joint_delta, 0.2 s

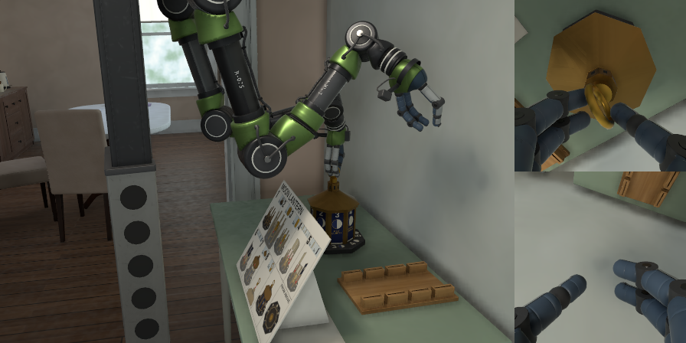R joints 4 9 133 -42 -93 -121, 541 -342 480, 48 -13 -87, -20 95 -25, 24, tips 0 -21 145, 12 20 147, -12 20 147. L joints -27 9 97 -37 -91 -116, 522 74 250, -1 0 -100, 72 69 -1, 17, tips 0 18 145, 12 -17 146, -12 -16 147. Torso joints 816. Base. Camera -138 -1228 682, 28 92 -29, 95 -30 -2

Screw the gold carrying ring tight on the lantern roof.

Rt500499500i500500500m500500500 L507475530543572396499t500500500i500501500m500500500 B500500500
